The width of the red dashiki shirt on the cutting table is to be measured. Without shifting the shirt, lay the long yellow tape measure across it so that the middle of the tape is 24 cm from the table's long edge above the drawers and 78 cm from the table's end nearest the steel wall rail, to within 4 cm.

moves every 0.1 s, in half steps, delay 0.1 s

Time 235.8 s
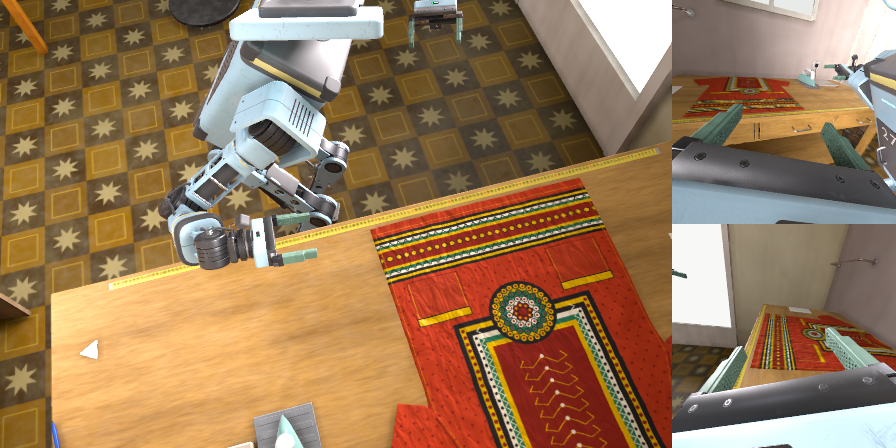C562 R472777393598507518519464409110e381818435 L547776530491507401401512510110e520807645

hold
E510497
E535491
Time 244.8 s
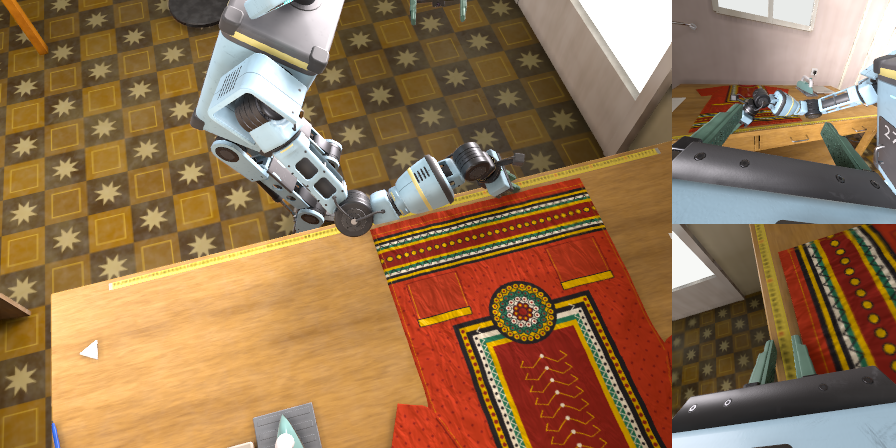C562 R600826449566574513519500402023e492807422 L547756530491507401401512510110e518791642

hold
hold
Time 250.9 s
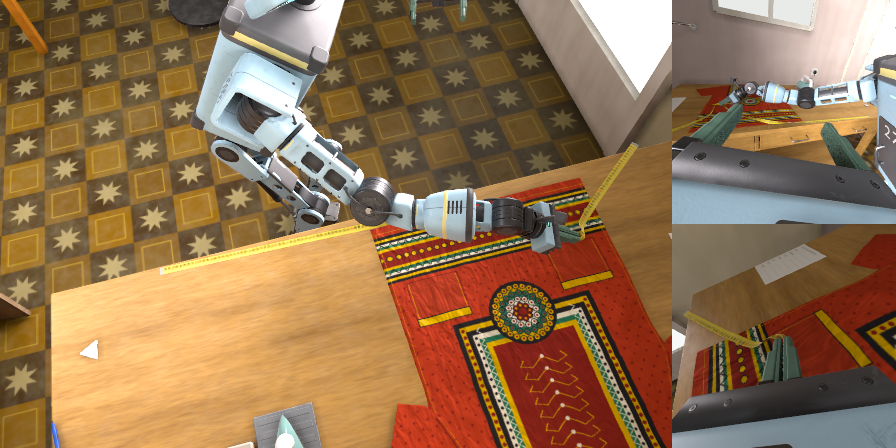C562 R627816401586552497496501400002e504791421 L547756530491507401401512510110e518791642

R507538467
R505522477
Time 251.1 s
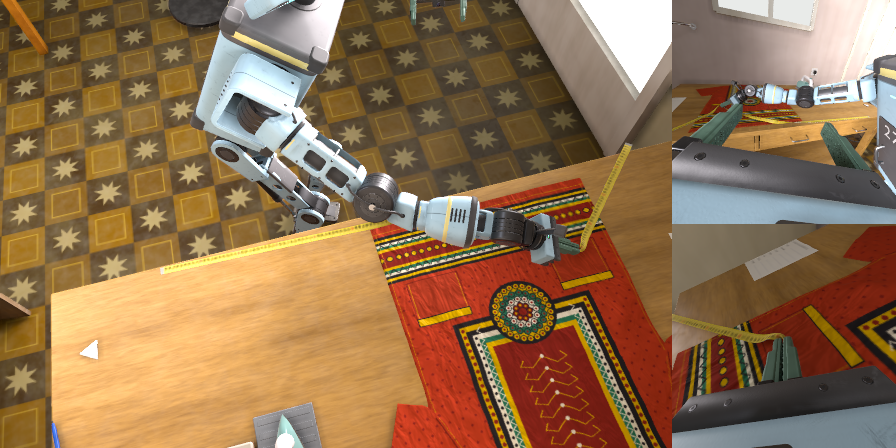C562 R627821396586552495494501400002e506789422 L547756530491507401401512510110e518791642

R501514487500502500529
R500508496
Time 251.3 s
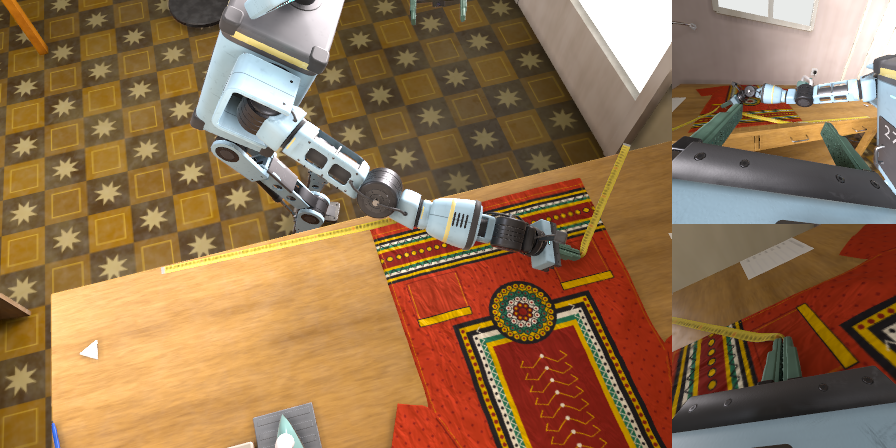C562 R628823394586552495493501400002e509786424 L547756530491507401401512510110e518791642

hold
hold
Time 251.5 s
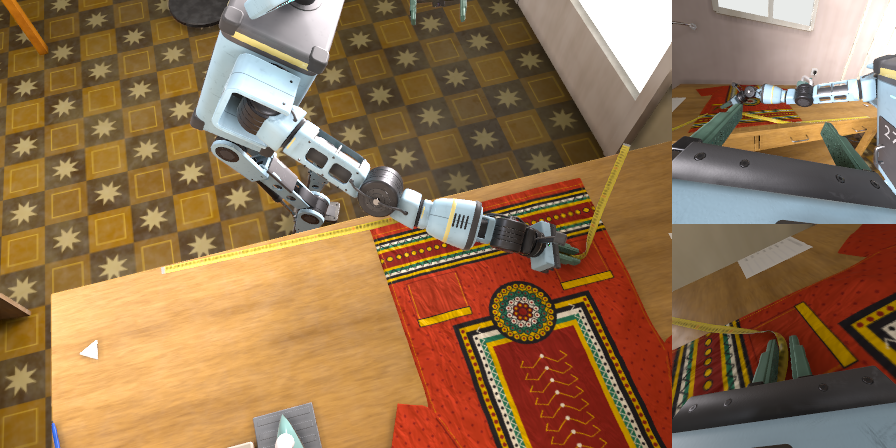C562 R628824394586552494493501400024e509786424 L547756530491507401401512510110e518791642

hold
hold
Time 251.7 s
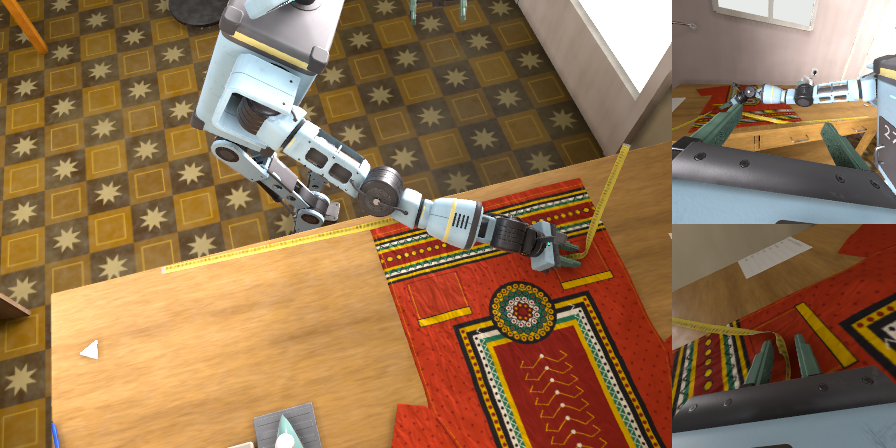C562 R628824394585552494493501400031e509786425 L547756530491507401401512510110e518791642

R498498499
R493486496
R484472495
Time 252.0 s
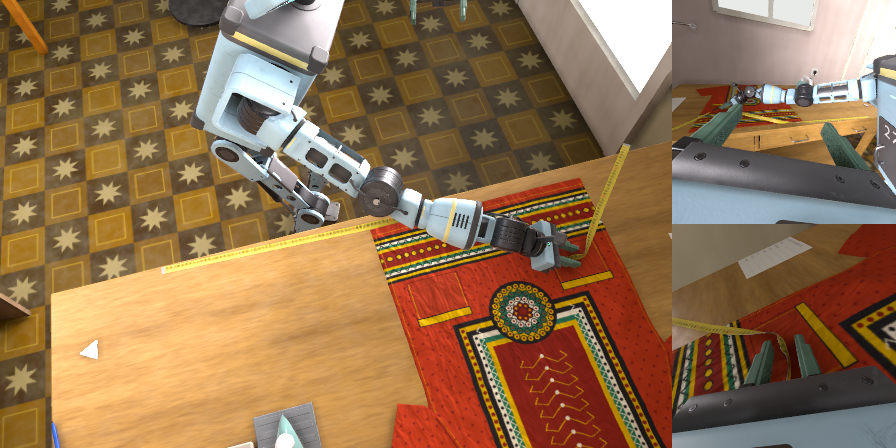C562 R628823394585552494493501400031e509786424 L547756530491507401401512510110e518791642

R471448494
R457432490e448528451
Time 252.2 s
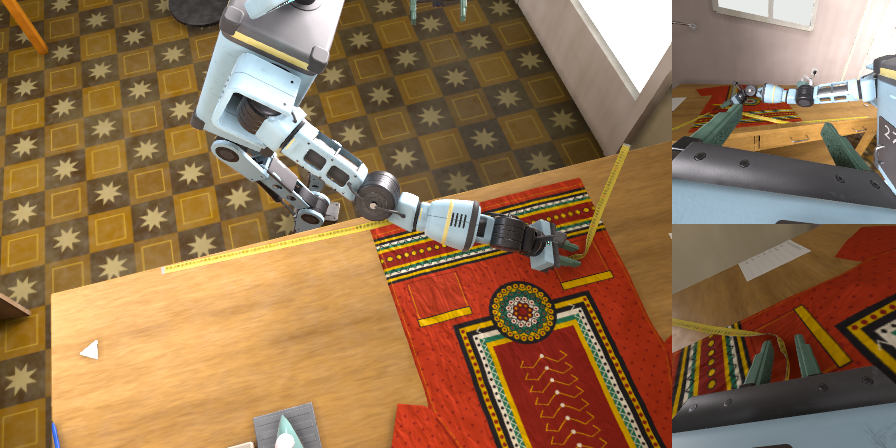C562 R626821393585552494493501400031e506788421 L548756530491507401401512510110e518791642

R436442488500502500500e435534450
R418460488499506502500
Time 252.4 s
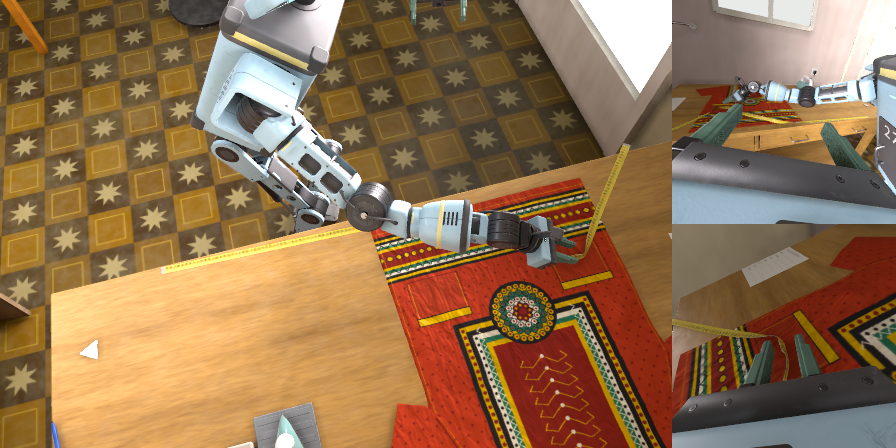C562 R622813392585552494492500400031e500791416 L547756530491507401401512510110e518791642

R405476485501508503500
R398486486501508503500
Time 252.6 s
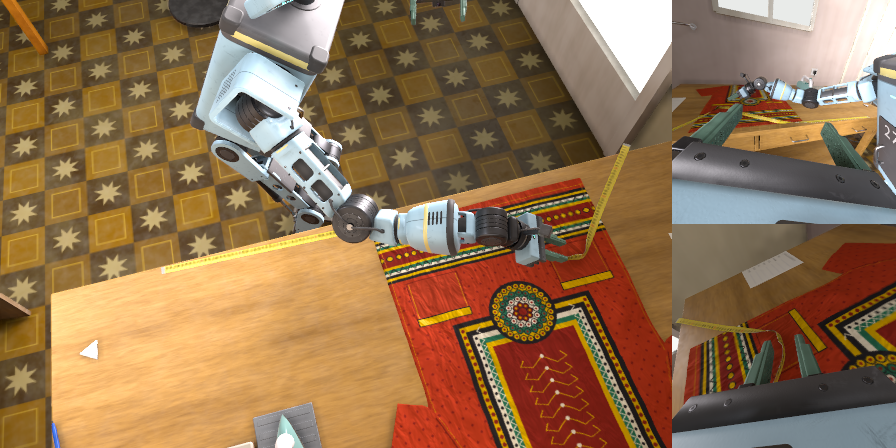C562 R613808391585552491490500400031e492795410 L547756530491507401401512510110e518791642

R405492490502508501500
R420494492502508501500
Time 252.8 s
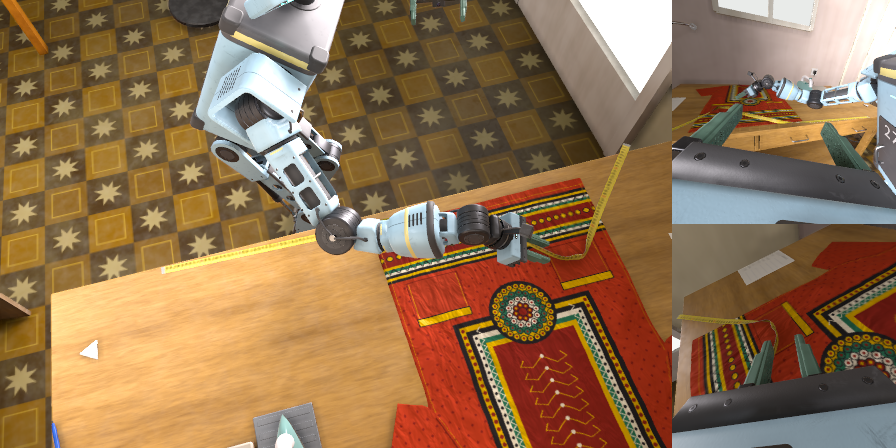C562 R602807390584553489487500401031e482799405 L547756530491507401401512510110e518791642

R443498493
R464500494499502502500
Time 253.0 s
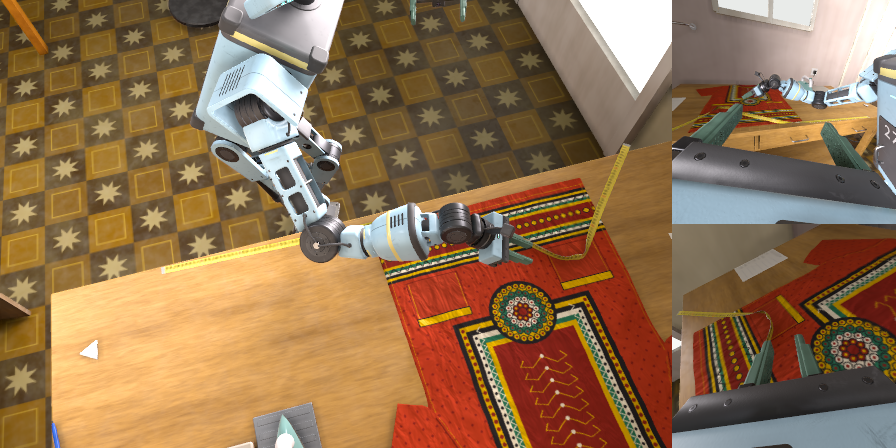C562 R593806389584553486484500401031e473800401 L547756530491507401401512510110e518791642

R482500498
hold
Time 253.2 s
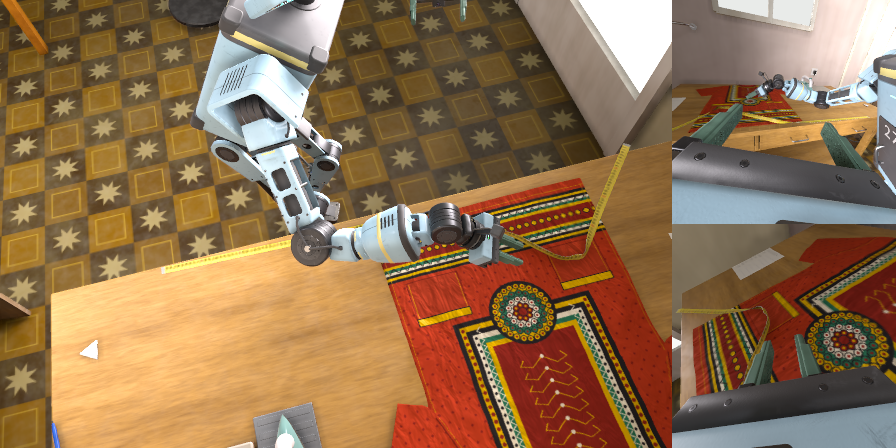C562 R588806389584553485483500401031e469801399 L547756530491507401401512510110e518791642

R500500500
hold
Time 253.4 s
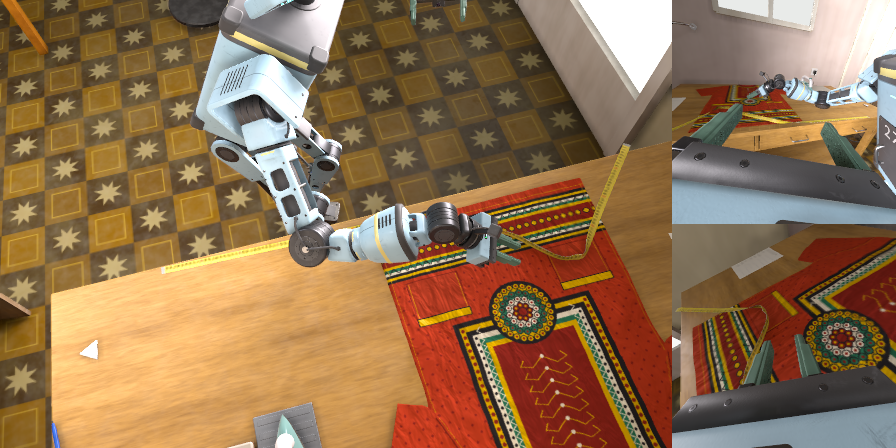C562 R588806389583553485483500401031e468801399 L547756530491507401401512510110e518791642

R500500500500500500503
R493498500500502500500
R482498503
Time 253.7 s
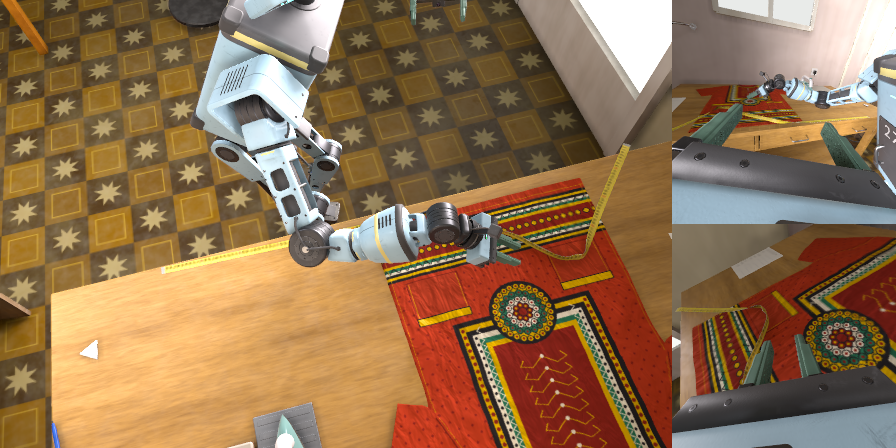C562 R588806389583553485483500401034e468801399 L547756530491507401401512510110e518791642

R462494507502506501500
R440490512502508501500
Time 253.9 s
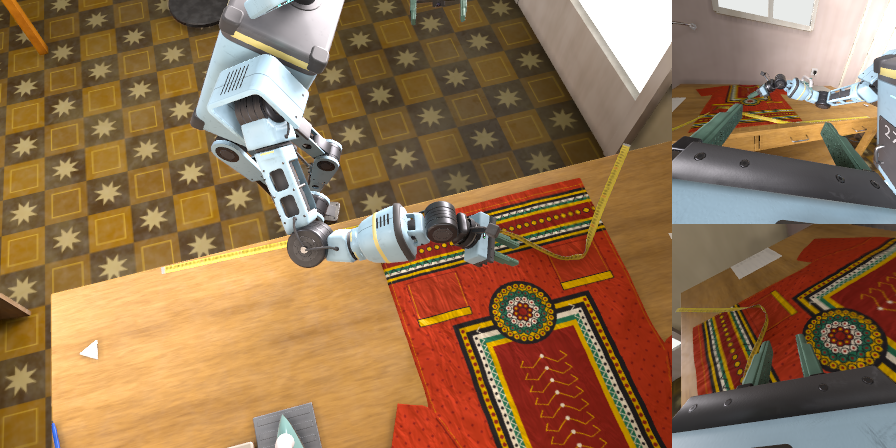C562 R587805389583553485482500402034e467801399 L548756530491507401401512510110e518791642

R419486516501510503500
R403484519501514503500
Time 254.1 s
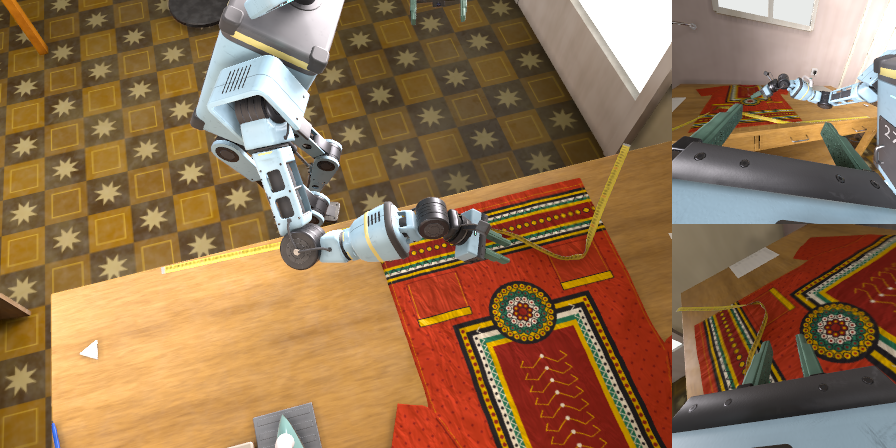C562 R580804391583553482479500402034e462801397 L548756530491507401401512510110e518791642

R395482521501516503500
R392484522501514503500
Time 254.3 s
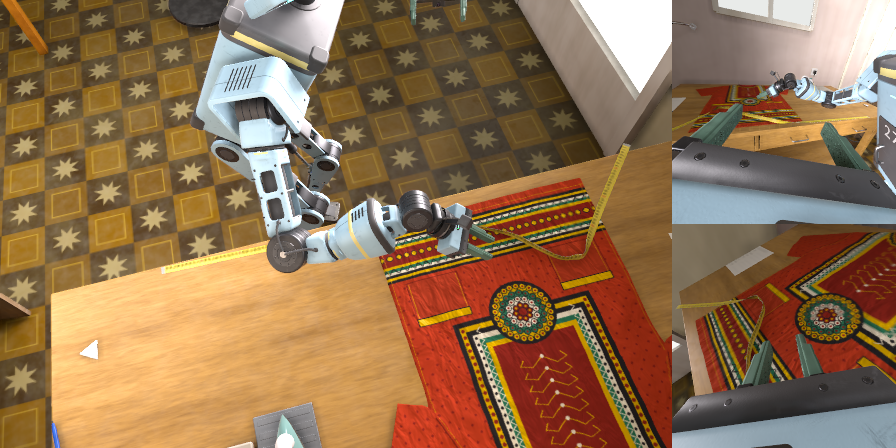C562 R569802393581554478474500403034e453801395 L547756530491507401401512510110e518791642

R390486518501514506500
R388488513503516507500
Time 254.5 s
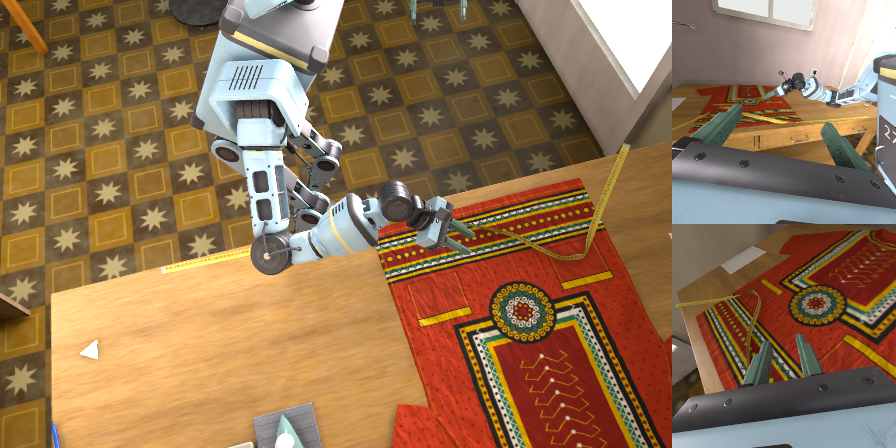C562 R557800396580555474469501405034e444800393 L547756530491507401401512510110e518791642

R387494495504516512500
R387504477507514519500e418490507
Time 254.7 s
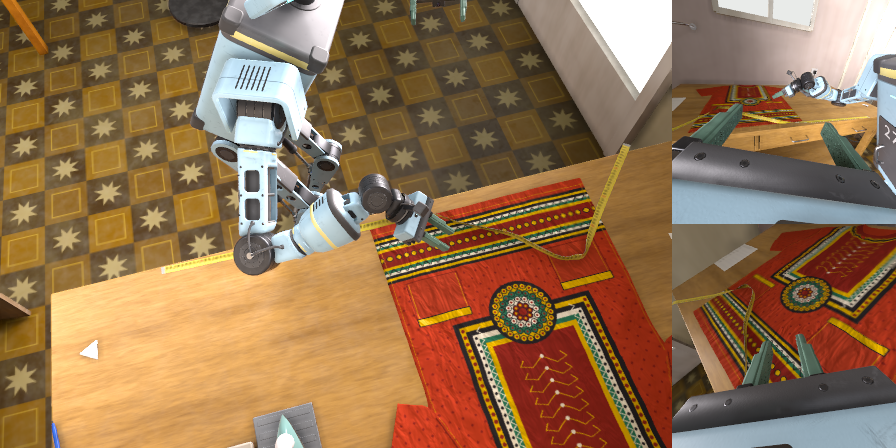C562 R548799397578556471465501406034e435798392 L547756530491507401401512510110e518791642

R389510463512514522500e422504519
R390514457513514525500e430512529
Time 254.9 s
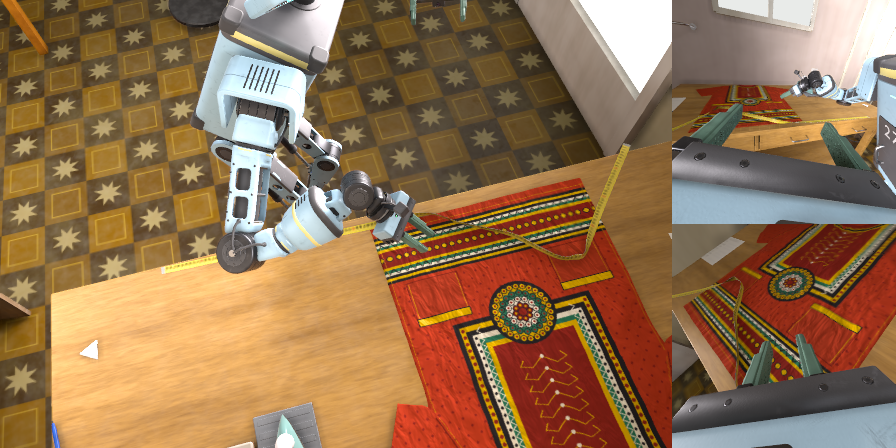C562 R533799395572562468459501409034e425797393 L547756530491507401401512510110e518791642

R391514455513512525500e438512532
R391514455511512524500e443512535
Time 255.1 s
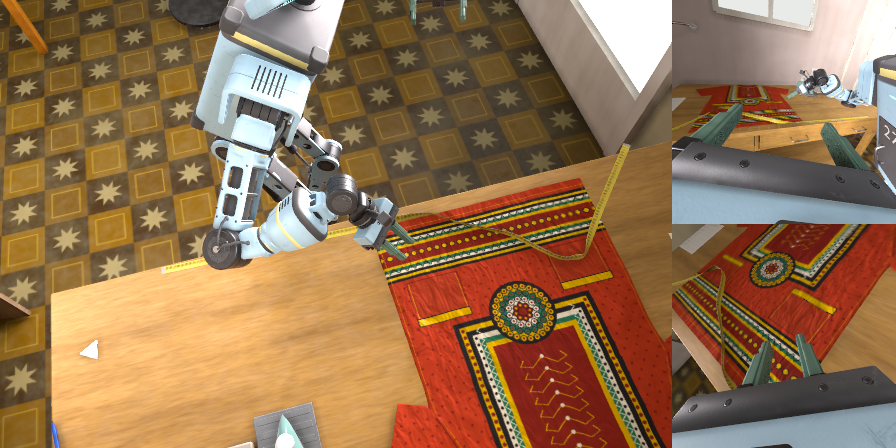C562 R521800391565569468454502411034e418798396 L547756530491507401401512510110e518791642

R390514457511510524500e445516539
R388510460511506521500
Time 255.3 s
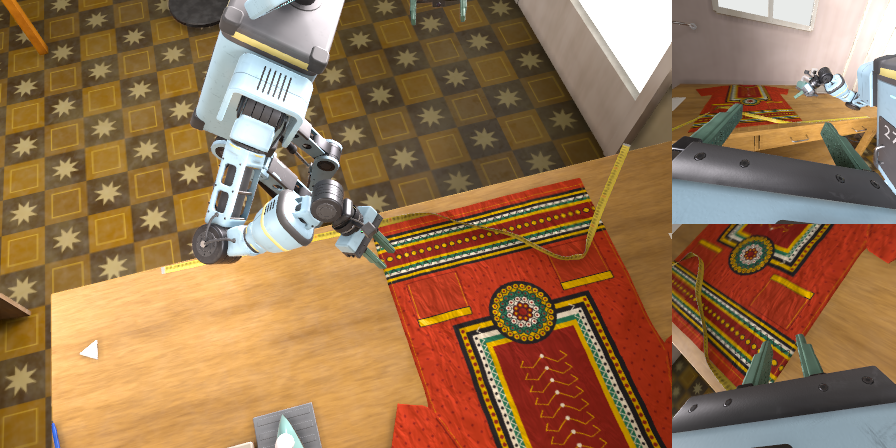C562 R510802386557576469450502413034e411800400 L547756530491507401401512510110e518791642

R388508472507494511500
R389504485503482502500
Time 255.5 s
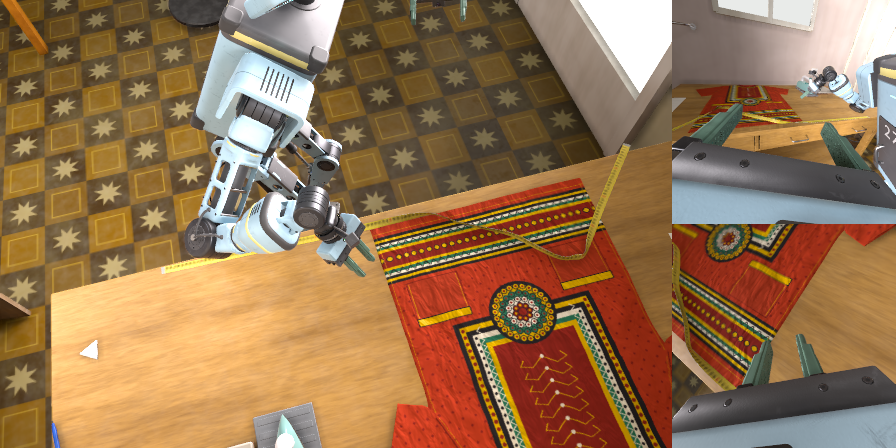C562 R498803382551581470448501415034e405801405 L547756530491507401401512510110e518791642

R390500495500472496500
R391500498499468490500
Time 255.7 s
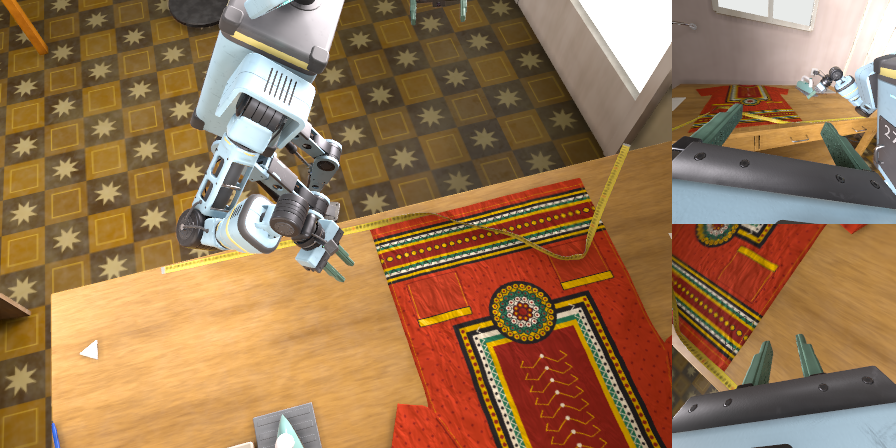C562 R486803380552582475454502411034e398805414 L547756530491507401401512510110e518791642

R391500500500466488500
R388498501500466488500
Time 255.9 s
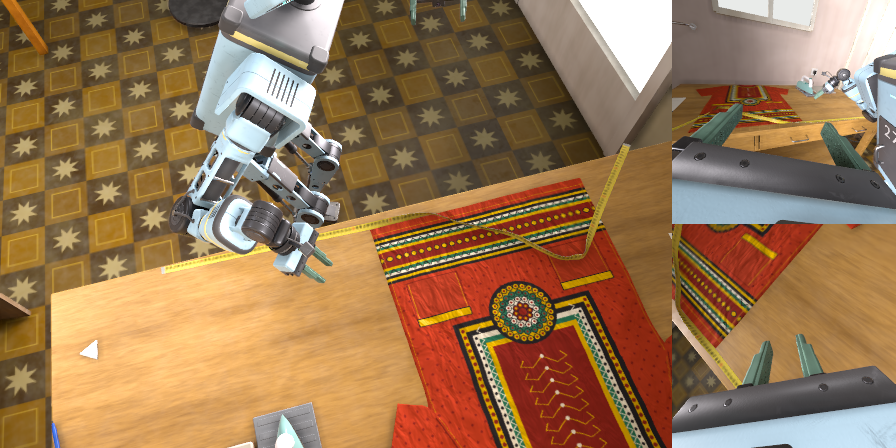C562 R474803380557580481465503406034e391807424 L547756530491507401401512510110e518791642

R390498502497466489500e453486563
R390498502497466489500e444462552
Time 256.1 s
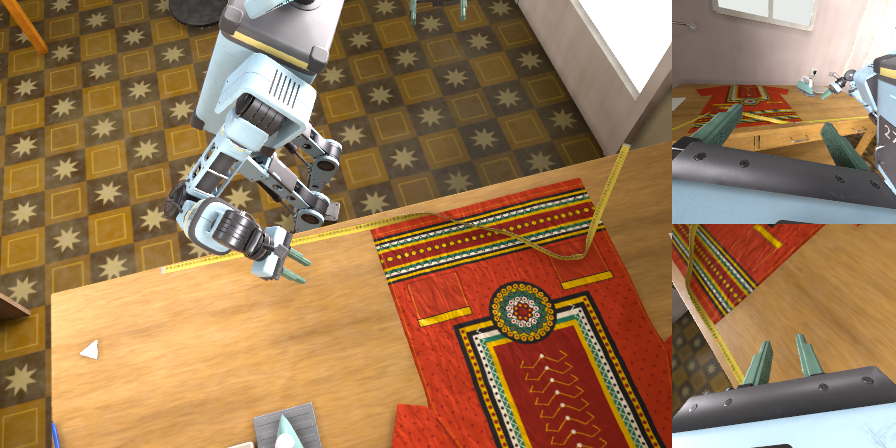C562 R462803380562578489477505403034e386808432 L547756530491507401401512510110e518791642

R388496501500466488500e443450542
R391496500500466488500e447440533
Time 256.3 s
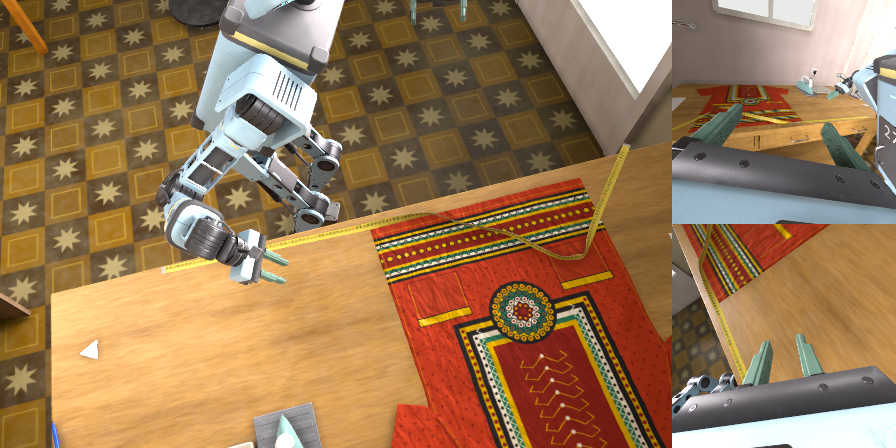C562 R453803381565576495488504401034e380804439 L547756530491507401401512510110e518791642

R390498502499466490500e445424527
R388496501499466490500e449414518
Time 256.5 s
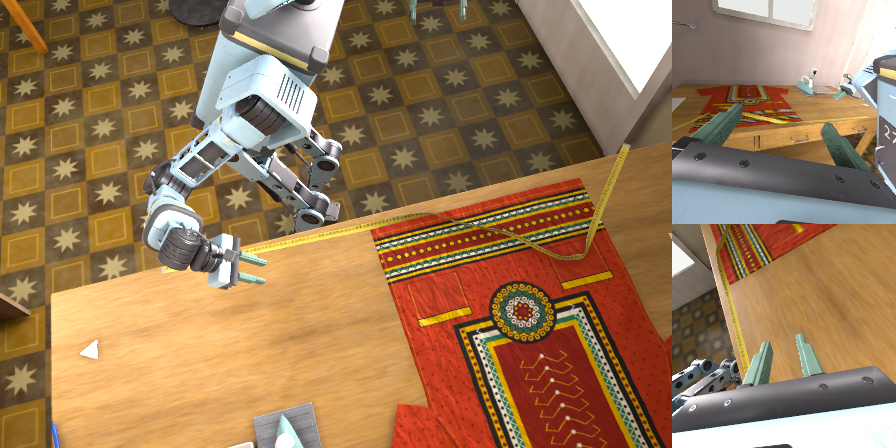C562 R438803381569572506504505400034e374798442 L547756530491507401401512510110e518791642

R390496502497466489500e457412508
R388498501497466489500e465408495
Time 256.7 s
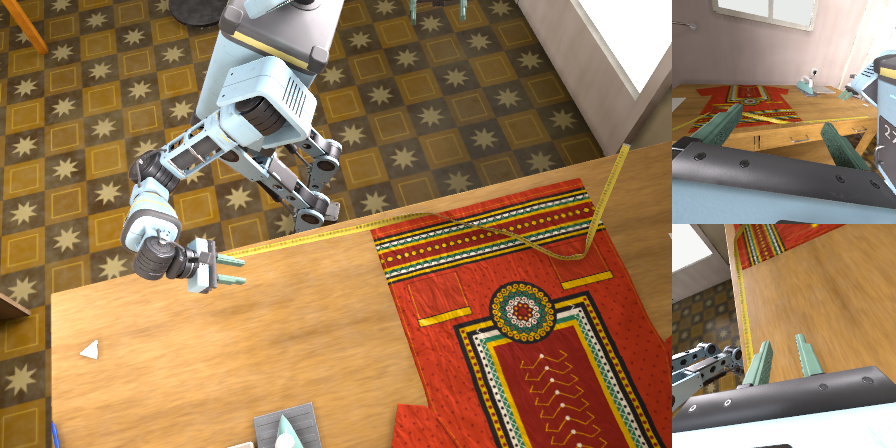C562 R426802381570569515517505402034e368789444 L547756530491507401401512510110e518791642

R389498504498466492500e481430481
R391502505498468492500e493442474
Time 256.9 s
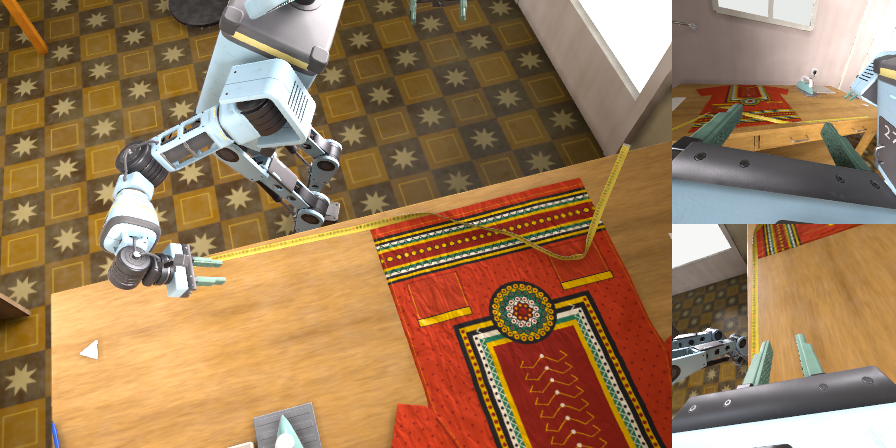C562 R413802381571566524530503405034e365779444 L547756530491507401401512510110e518791642

R395520517497476498500e492456495
R404540532493486507500e491482518
